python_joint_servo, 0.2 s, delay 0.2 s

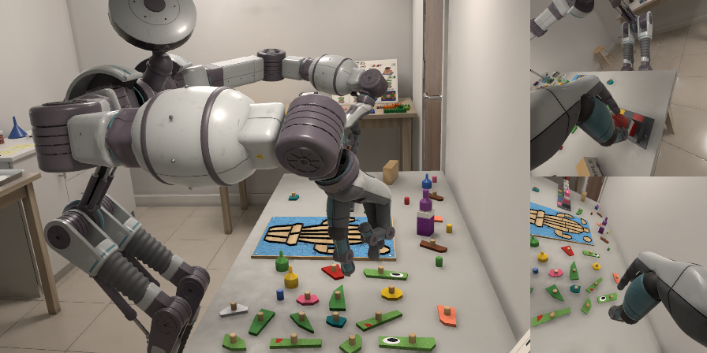R joints 136 73 -103 62 128 -75 -67, 743 -675 193, 0 0 -100, 62 78 0, 25, tips 21 26 154, 23 89 155, 9 54 93. L joints 130 58 -106 88 129 -90 -106, 674 344 102, 0 2 -100, 68 73 1, 19, tips 22 -30 153, 23 -86 155, 9 -54 90. Torso joints 348. Base. Camera 766 -1417 557, -21 93 -29, 98 20 -8
right.servo_j([2.370, 1.267, -1.799, 1.076, 2.228, -1.308, -1.172])
right.gripper.move(0.025)
right.move_thumb(0.021, 0.026, 0.154)
right.move_index(0.023, 0.089, 0.155)
right.move_middle(0.009, 0.054, 0.093)
left.servo_j([2.274, 1.005, -1.853, 1.543, 2.257, -1.570, -1.845])
left.gripper.move(0.019)
left.move_thumb(0.022, -0.030, 0.153)
left.move_index(0.023, -0.086, 0.155)
left.move_middle(0.009, -0.054, 0.090)
torso.move(0.348)
base.move(0.000, 0.000, 0.000)

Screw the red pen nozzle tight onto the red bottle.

right.servo_j([2.388, 1.264, -1.830, 1.074, 2.241, -1.302, -1.177])
right.move_thumb(0.021, 0.026, 0.153)
left.servo_j([2.326, 1.211, -1.899, 1.746, 2.190, -1.067, -1.146])
left.gripper.move(0.020)
left.move_thumb(0.022, -0.029, 0.153)
left.move_index(0.022, -0.086, 0.155)
left.move_middle(0.009, -0.054, 0.093)
torso.move(0.349)
